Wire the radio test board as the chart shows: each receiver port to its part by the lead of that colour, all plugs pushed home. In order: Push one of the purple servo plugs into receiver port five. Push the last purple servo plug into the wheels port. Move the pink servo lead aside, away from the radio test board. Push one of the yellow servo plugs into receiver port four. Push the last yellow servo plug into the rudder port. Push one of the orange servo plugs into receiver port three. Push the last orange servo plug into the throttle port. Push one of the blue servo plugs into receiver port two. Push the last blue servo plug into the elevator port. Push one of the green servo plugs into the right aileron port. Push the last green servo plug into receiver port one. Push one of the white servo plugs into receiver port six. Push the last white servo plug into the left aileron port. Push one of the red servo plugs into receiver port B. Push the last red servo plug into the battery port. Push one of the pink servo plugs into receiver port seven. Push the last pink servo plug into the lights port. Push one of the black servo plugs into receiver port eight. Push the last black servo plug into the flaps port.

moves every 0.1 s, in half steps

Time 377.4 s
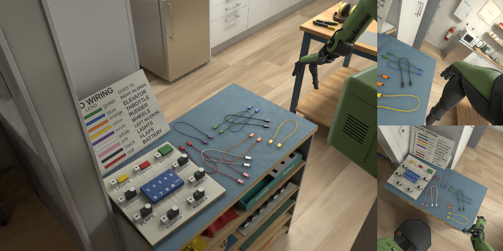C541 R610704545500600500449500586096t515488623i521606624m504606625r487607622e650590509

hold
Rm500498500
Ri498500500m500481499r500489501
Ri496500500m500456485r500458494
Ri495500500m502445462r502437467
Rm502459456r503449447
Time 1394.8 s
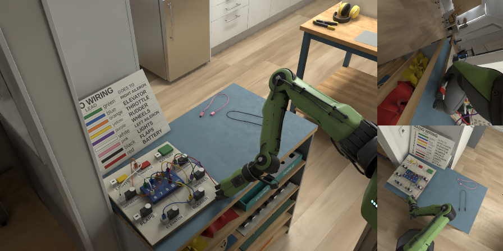C541 R522763451466584542420498440008t518531606i518564607m506543574r490540566e578679503

hold
Rt500505500i501495500
hold
hold
Rt500501500i500498500
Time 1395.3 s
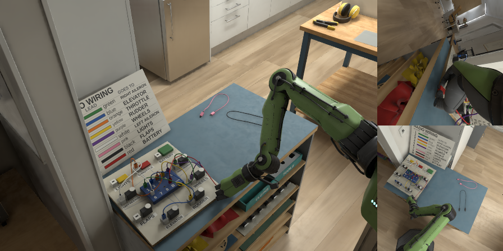C541 R522763451466584542420498440003t518534606i519560608m506543574r490540566e578679503

Rt500499499i500498499m500500499
Rt500501498i500496498m500500497r500500497
R500498502502498502500t500502498
R502498502505496505500t501504498i501496498m500500497r500500497
R504498501508492509500i501496498m500500497r500500497
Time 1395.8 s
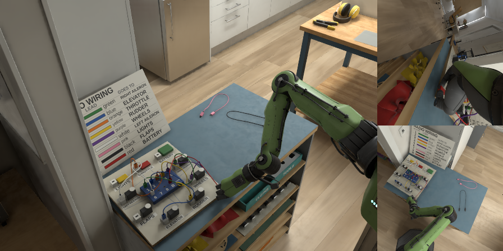C541 R522763451463582544422498438002t518534605i518559607m506543571r490540563e581683504

R504498497510492508500t500503499m500500497
R503498495512492508500m500500497r500500497
R503498493514494508500m500500497r500500497
R504500491513496506500t500503499i501495498m500500497
R506500489511498504500m500500497r500501497
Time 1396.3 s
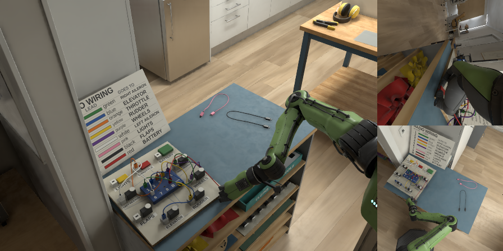C541 R522762450456575549425500434002t518534605i519559607m506543566r490541559e597706505

R508502486
R509502484t500504499m500501498
R509504486r500501499
R506508491500500498500
R503512495
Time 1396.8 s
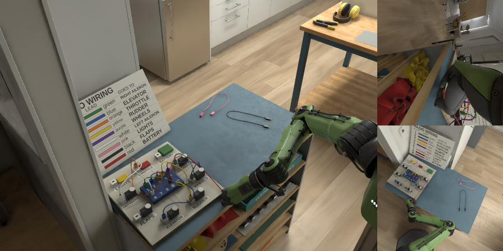C541 R524764447456574551425501434000t517535606i519557607m506544564r490542556e604720501

R502512498
R502510498t501503499i500498500m500501499r500501500
Ri500498500
Rt500501502i500498502m500499511r500498510
R500500500500500500500t500502502i500498502r500497510
